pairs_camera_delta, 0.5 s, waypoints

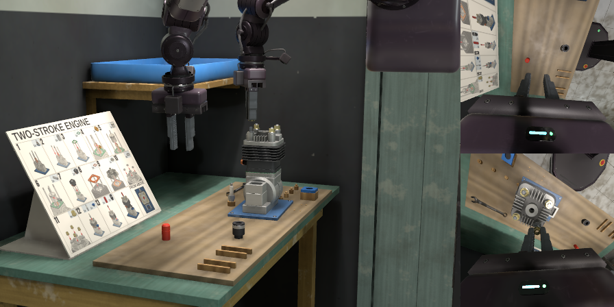R 54 -99 1776, -1 98 17, 22 17 -96, 12. L -106 -20 1503, 3 96 28, 96 5 -29, 26. Base. Camera 475, 0 -98 -17

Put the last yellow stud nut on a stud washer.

R: position x=+0 y=+11 z=+1 rotation rx=+0.0 ry=+0.0 rz=+0.1 grip=-12 | L: position x=+0 y=+0 z=-1 rotation rx=+0.1 ry=+0.0 rz=+0.2 | base forward=+0 left=+0 turn_left=+0.0
